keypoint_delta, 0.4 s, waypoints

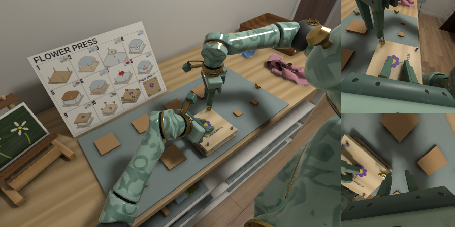R 124 522 567, 0 100 0, -9 0 100, 36. L 102 531 444, 65 59 48, 59 1 -81, 30. Base. Camera 595, -2 73 69, 100 3 0

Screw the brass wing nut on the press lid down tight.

R517501478501501501501501501 L502505501497503499497503499 B500500500
